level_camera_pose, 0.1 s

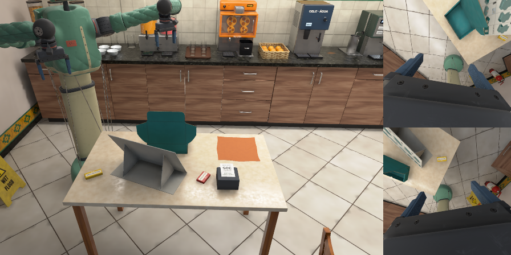R -641 496 1252, 0 100 0, -79 0 -61, 110. L -155 473 1715, 0 100 0, -79 0 -61, 110. Base. Camera 1136, 0 54 84, 100 -1 0
R340624563500600500421500439110 L461618679500600500421500439110 B500500500

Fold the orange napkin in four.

B505546445
